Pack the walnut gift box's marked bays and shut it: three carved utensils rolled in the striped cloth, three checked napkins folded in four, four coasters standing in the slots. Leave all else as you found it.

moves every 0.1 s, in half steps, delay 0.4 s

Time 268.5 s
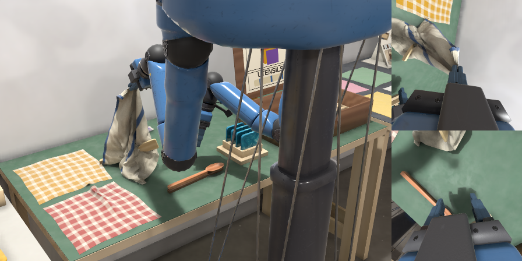C526 R502697641472596497490500600063e576665593 L450643641456564562463423552002e491661548

L515498507
hold
L502500501
hold
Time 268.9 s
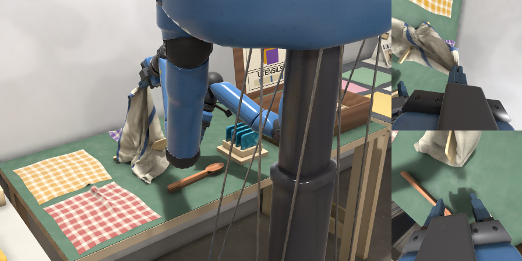C526 R502697641472596497490500600063e576665593 L458644645456564562463423552002e493661551

hold
hold
hold
hold
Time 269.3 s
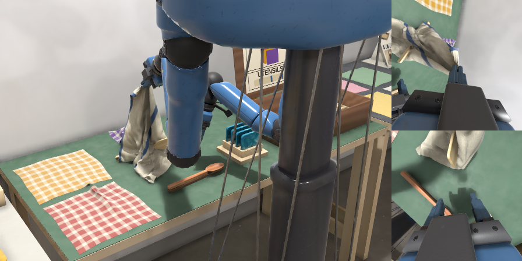C526 R502697641472596497490500600063e576665593 L459644646456564563463423552002e494660551

hold
hold
hold
hold
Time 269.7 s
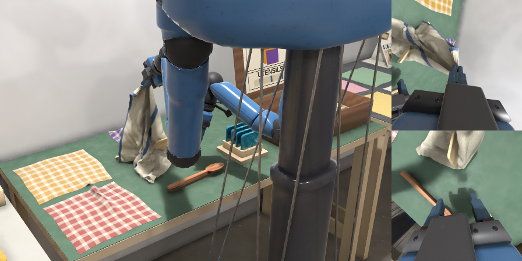C526 R502697641472596497490500600063e576665593 L459644646456564563463423552002e494660551

hold
hold
hold
hold
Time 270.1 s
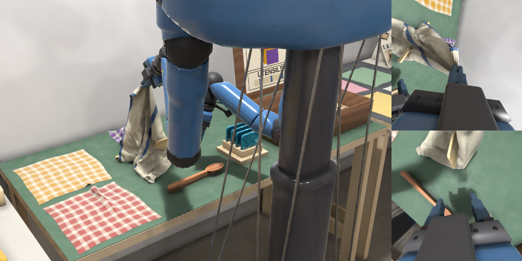C526 R502697641472596497490500600063e576665593 L459644646456564563463423552002e494660551

hold
hold
hold
hold
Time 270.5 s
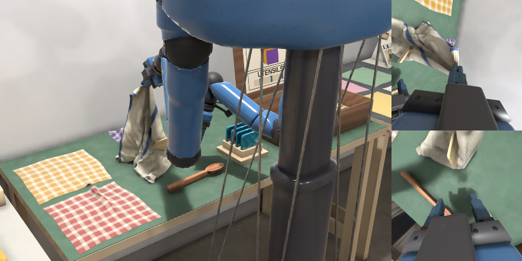C526 R502697641472596497490500600063e576665593 L459644646456564563463423552002e494660551

hold
hold
hold
hold
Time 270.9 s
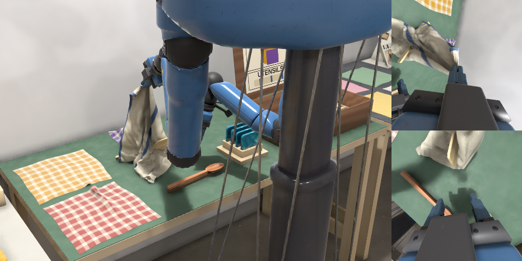C526 R502697641472596497490500600063e576665593 L459644646456564563463423552002e494660551

hold
R496498499
R490496497503502503496
R482494497506504508500
R472494496509506513494
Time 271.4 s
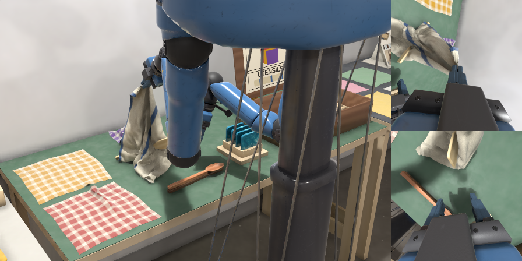C526 R502697641472596497490500600063e576665593 L459644646456564563463423552002e494660551

R463490497512508516500
R459488496514510517494
R460488494514510517500
R460488494514508517497
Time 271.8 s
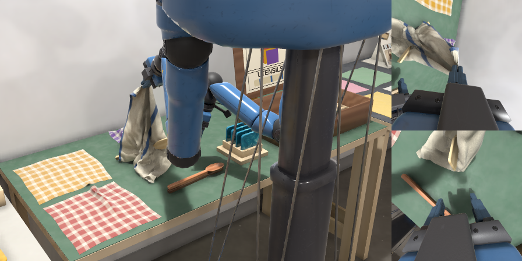C526 R500697641470595500492498600063e576665592 L459644646456564563463423552002e494660551

R459488496513508519500
R459488496513510519497
R464490495512508516500
R470490495510506514500
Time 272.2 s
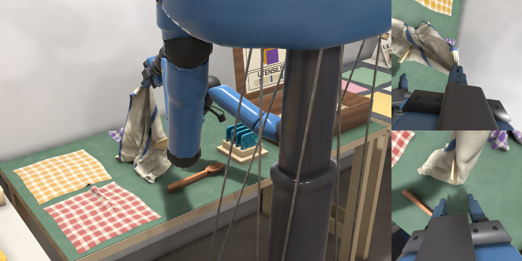C526 R491694640459590511500487599051e578665589 L459644646456564563463423552002e494660551

R478492497508504509500
R488496498505504506500
R494498500
hold
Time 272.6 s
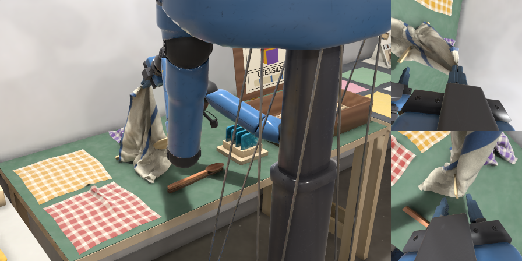C526 R482692639449583523508478597045e579665587 L459644646456564563463423552002e494660551

hold
hold
R498502499500500500497
R497504501500500500492
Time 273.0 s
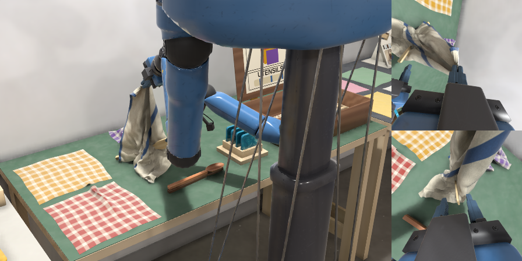C526 R479691639446579528512475596045e579665587 L459644646456564563463423552002e494660551

R492508504
R490514505500500500485
R488518505
R487520507
R487522509
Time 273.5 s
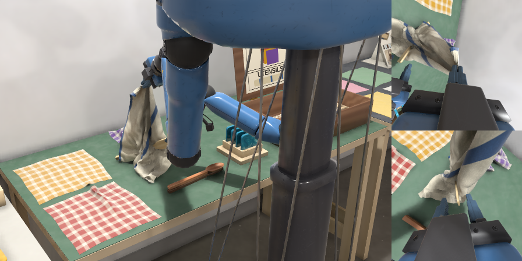C526 R479692639446579528512475596045e579665587 L459644646456564563463423552002e494660551

R487522507
R487518507
R490516505500500500497
R492510504
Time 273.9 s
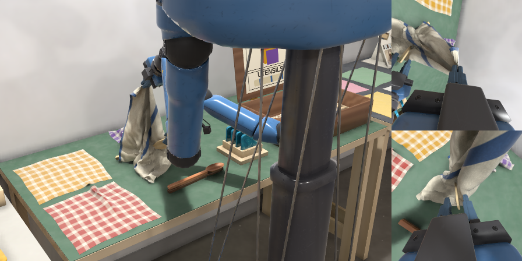C526 R476695640446579528512475596030e577665588 L459644646456564563463423552002e494660551

R496506501
hold
hold
hold
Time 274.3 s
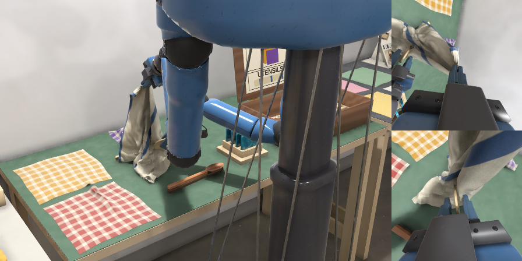C526 R473700642446579528512475596030e575665589 L459644646456564563463423552002e494660551

hold
hold
R500500500500500500472
hold
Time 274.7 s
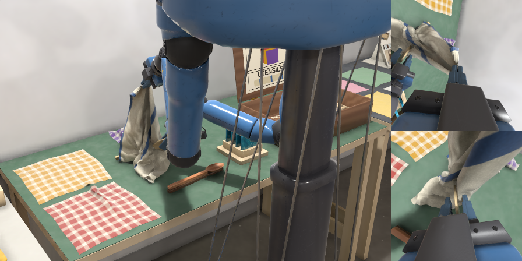C526 R473701642446579528512475596027e575665589 L459644646456564563463423552002e494660551

hold
hold
hold
hold
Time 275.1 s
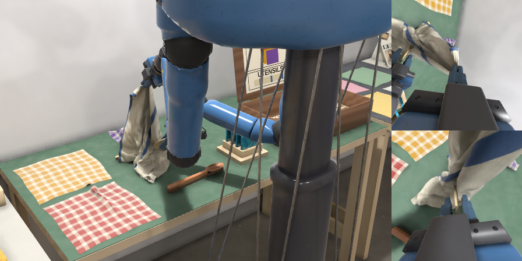C526 R473701642446579528512475596027e575665589 L459644646456564563463423552002e494660551

hold
hold
hold
hold
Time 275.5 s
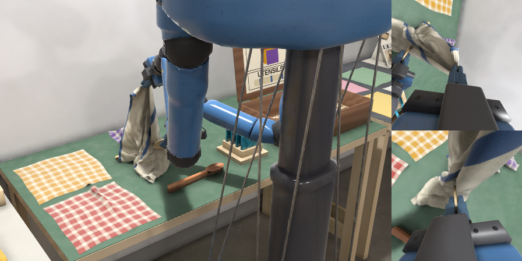C526 R473701642446579528512475596009e575665589 L459644646456564563463423552002e494660551

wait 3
R502498501499498502500 L499502497502500501490
R506496502 L495502496
R510492503498496506500 L487496494
R511488504495494509500 L481490492
R515486505495492509500 L476488490
R515484505495492511500 L469488491
R515484505495492511500 L466490489
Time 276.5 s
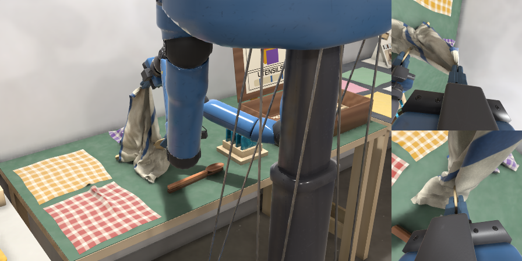C526 R473700642445579527511476596009e575665589 L458644645456564563463423552002e494661550

R517484505495490511500 L466494487
R517482505495490511500 L466496487
R517482505493492510500 L464500487
R517484505493492510500 L466502487
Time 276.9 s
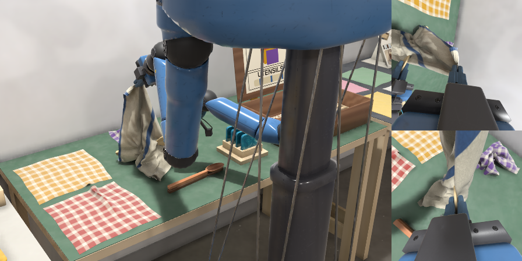C526 R477697644437575520507480598009e579665588 L452642643456564563463423552002e492660551

R517484505494490513500 L466506487
R517484505494490513500 L466510487
R517482505495492511500 L466512487
R517482505495492511500 L471514487
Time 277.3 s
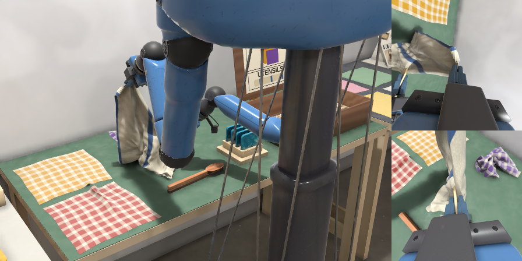C526 R480693645430571512502485599009e582666587 L444641641456564563463423552002e489660550

R517482505495490511500 L473518487
R517482505495490511500 L476520489
R517482505493492510500 L480520490
R517484505493492510500 L481522492
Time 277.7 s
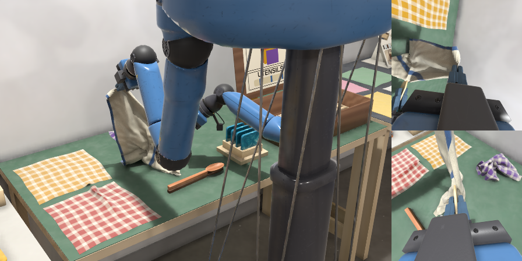C526 R484690646424564504496490599009e583666586 L437644638456564563463423552002e487661548

R517484505495490511500 L486524491
R519482506495490511500 L488524492
R520482504495492511500 L492522493
R518482503494492513500 L497522495
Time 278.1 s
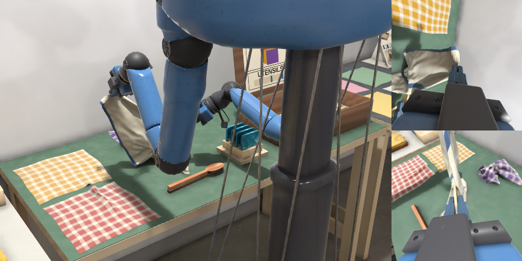C526 R488686647419558495490494599009e584666587 L432648636456564563463423552002e486662545

R517482505493492510500 L499522496
R517484505495492509500 L501518496
R515486505495492509500 L503514497
R510490503496494507500 L503510497
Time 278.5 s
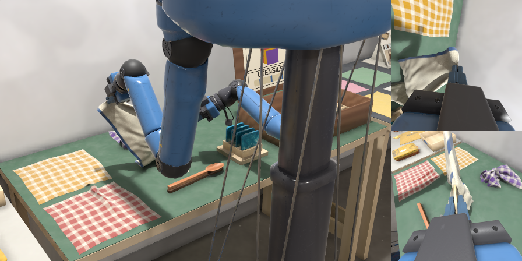C526 R492682648415550487483497599009e583666588 L430654634456564563463423552002e487663541

R506494502
R502496501499500502500 L498500499
L494498498
L489498496
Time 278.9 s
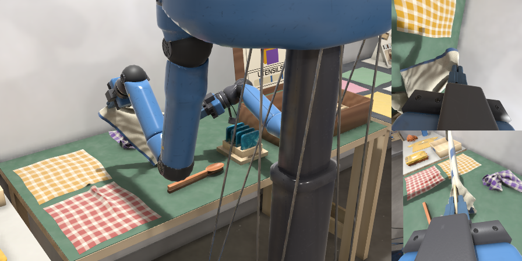C526 R496679649412543480477500597009e583665590 L430658634456564563463423552002e489663538

L483496495
L478496495
L476496495
L477496493
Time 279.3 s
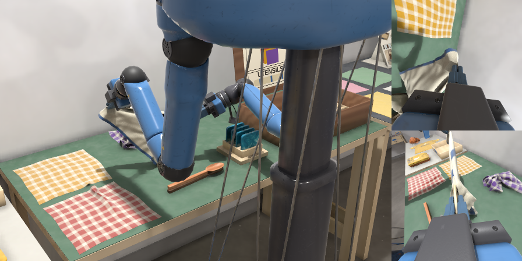C526 R496678649412542479477500597009e583665591 L429658633456564563463423552002e489664538

L477496493
L475496492
L473494494
L473494494499498502500
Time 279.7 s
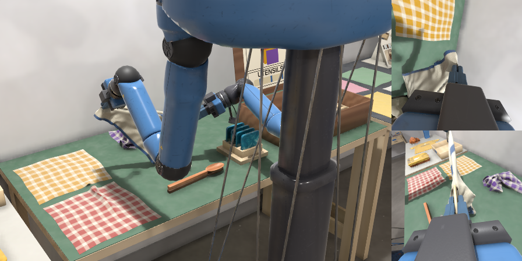C526 R496678649412542479477500597009e583665591 L425657632456564563463423552002e487663539

L471494491
L471494491
L471494493
L471494493
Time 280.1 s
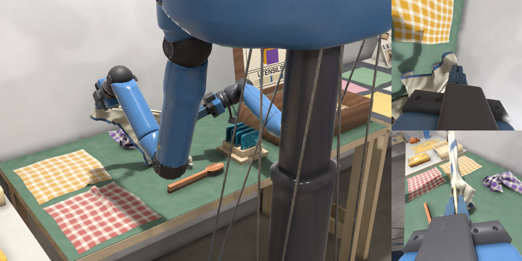C526 R496678649412542479477500597009e583665591 L420657631457564563463423552002e485663540

L471494491
L471494491
L471494491
L478496495
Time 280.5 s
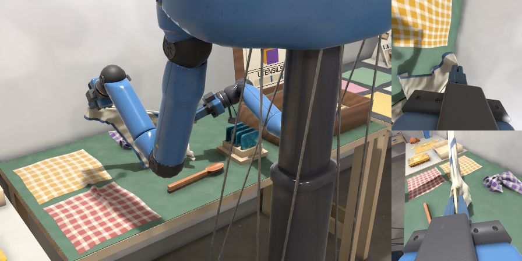C526 R496678649412542479477500597009e583665591 L414656630456564563463423552002e482662541

L480496496
L487496496
L492498498
L496498499
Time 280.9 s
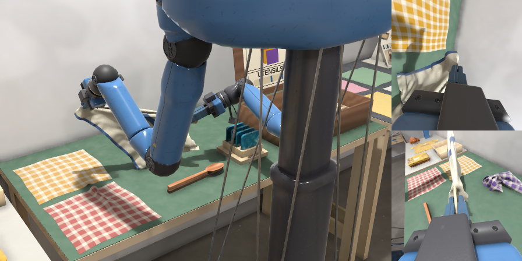C526 R496678649412542479477500597009e583665591 L409655628456564563463423552002e480661542

hold
hold
hold
hold
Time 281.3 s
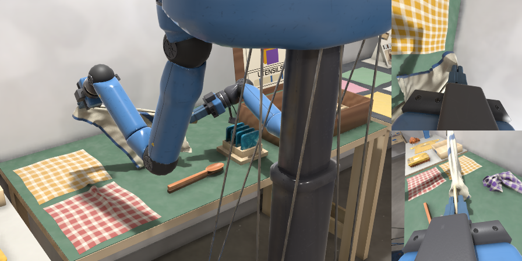C526 R496678649412542479477500597009e583665591 L406655628456564563463423552002e478661542

hold
hold
hold
hold
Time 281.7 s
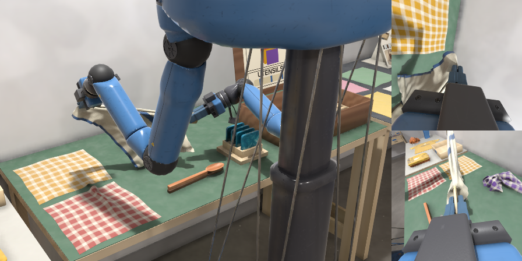C526 R496678649412542479477500597009e583665591 L406655628456564563463423552002e478661542

hold
hold
hold
hold
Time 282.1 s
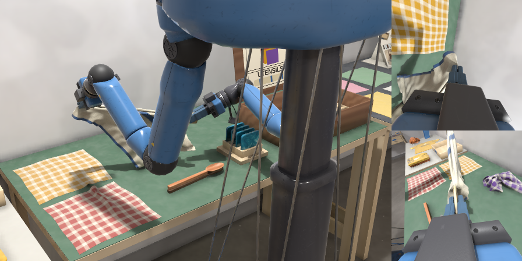C526 R496678649412542479477500597009e583665591 L406655628456564563463423552002e478661542

hold
hold
hold
hold
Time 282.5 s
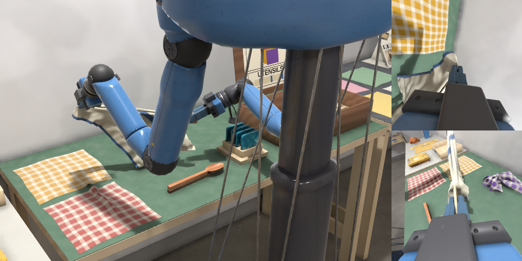C526 R496678649412542479477500597009e583665591 L406655628456564563463423552002e478661542

hold
hold
hold
hold
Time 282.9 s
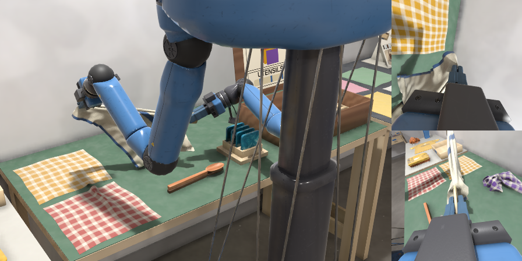C526 R496678649412542479477500597009e583665591 L406655628456564563463423552002e478661542

hold
hold
hold
hold
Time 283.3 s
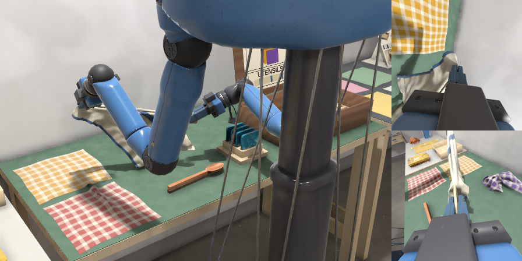C526 R496678649412542479477500597009e583665591 L406655628456564563463423552002e478661542

hold
L497498497
L494498498
L490498497
L487498496
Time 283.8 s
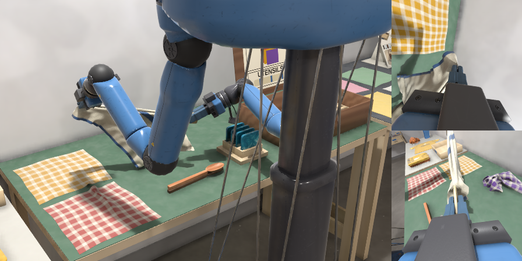C526 R496678649412542479477500597009e583665591 L406655628456564563463423552002e478661542

L483498495
L481496494
L483496495
L485496495
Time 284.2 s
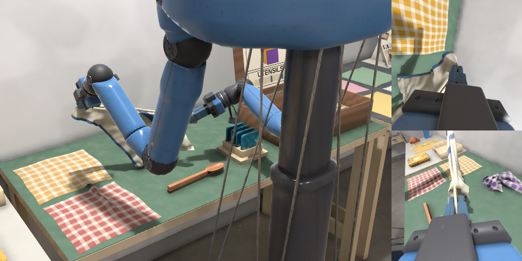C526 R496678649412542479477500597009e583665591 L405655628456564563463423552002e477661543

L489498496
L492498498
hold
L496498499
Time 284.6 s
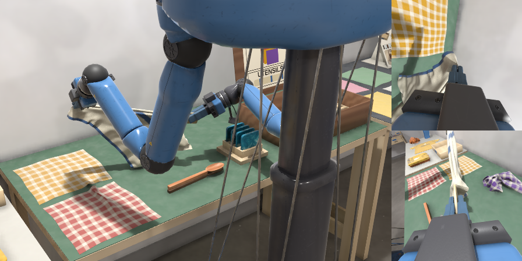C526 R496678649412542479477500597009e583665591 L402654627456564563463423552002e476660543

hold
hold
L496498499
L494498498
